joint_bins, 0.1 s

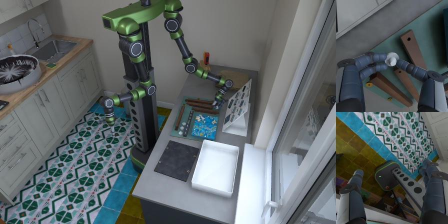R joints 100 -19 125 20 -96 100, 21 -493 196, -35 -1 -94, -89 32 33, 126, tips 0 -75 146, 12 74 147, -12 74 147. L joints 26 16 55 36 -105 47, 461 322 35, -4 -15 -99, -25 -95 15, 16, tips 0 16 129, 12 -18 131, -12 -16 131. Torso joints 799. Base. Camera 1136 -1168 1443, -47 57 -67, 79 61 -3

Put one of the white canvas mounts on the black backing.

128 128 128 128 128 128 255 128 128 128 128 128 128 128 128 128 128 128 129 128 128 128 3 128 128 128 128 128 128 128 128 128 128 128 128 128
